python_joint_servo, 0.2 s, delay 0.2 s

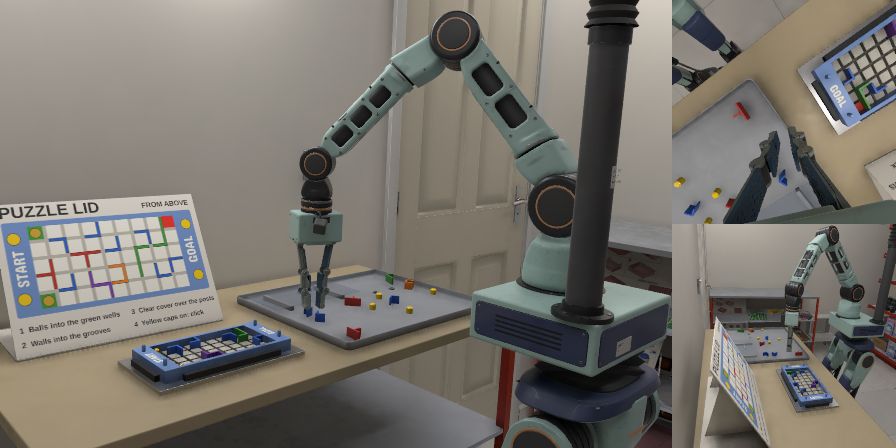R joints -8 34 22 107 -18 42 -120, 461 203 81, 1 0 -100, 34 94 0, 18. Torso joints 423. Base. Camera -516 1041 459, 73 -67 -17, -67 -74 3
arm.servo_j([-0.145, 0.593, 0.375, 1.869, -0.315, 0.729, -2.102])
arm.gripper.move(0.018)
torso.move(0.423)
base.move(0.000, 0.000, 0.000)

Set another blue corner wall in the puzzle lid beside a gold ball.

arm.servo_j([0.078, 0.545, 0.313, 1.937, -0.257, 0.695, -2.129])
